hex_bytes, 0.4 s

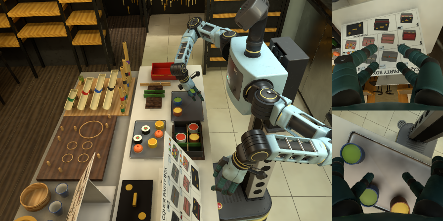R 114 1005 1225, 40 90 15, 38 -1 -93, 112, tips 18 -79 124, 19 80 124, -19 36 131, -19 -35 131. L 139 777 486, -33 94 9, -24 0 -97, 34, tips 19 25 131, 19 -25 131, -19 -25 131, -19 25 131. Base. Camera 1898, -3 68 73, 100 5 0

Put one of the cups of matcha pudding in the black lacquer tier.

9034D891D7677F19510008008008008008008008008008008008008008027F87FB800800800B26800800800800800800800800800800800800800800800
